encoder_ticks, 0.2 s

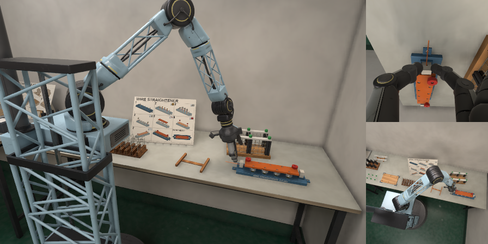R joints 49 45 -6 112 -34 11 -22, 419 -580 77, 2 -31 -95, 100 2 1, 15, tips 0 -21 176, 30 124 158, 0 18 178, -30 123 158. Torso joints 576. Base. Camera -630 -599 653, 90 26 -36, 29 -96 2
2610,2555,1979,3317,1663,2169,1802,15,0,-21,176,30,124,158,0,18,178,-30,123,158,576,0,0,2048

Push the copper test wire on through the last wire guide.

2609,2561,1978,3315,1664,2168,1803,16,0,-21,175,30,125,157,0,18,178,-30,126,156,576,0,0,2048
